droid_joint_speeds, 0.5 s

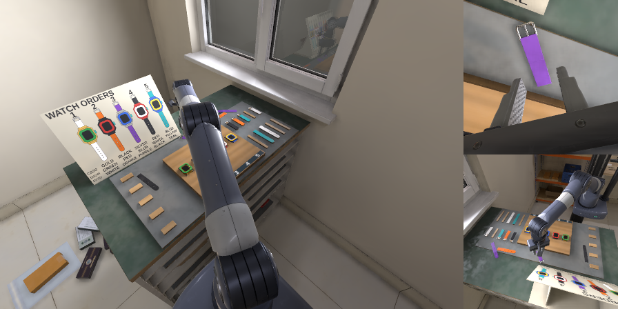R joints 24 71 26 0 83 -62, 667 -271 904, 0 0 -100, 62 -79 -1, 40. Torso joints 503. Base. Head -43 46. Camera 0 97 1530, 50 -48 -72, -69 -73 0

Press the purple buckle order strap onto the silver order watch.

[0.00, 0.03, 0.06, 0.00, -0.11, 0.00, 0.69, 0.000, 0.000, 0.000, 0.000, 0.00, 0.00]
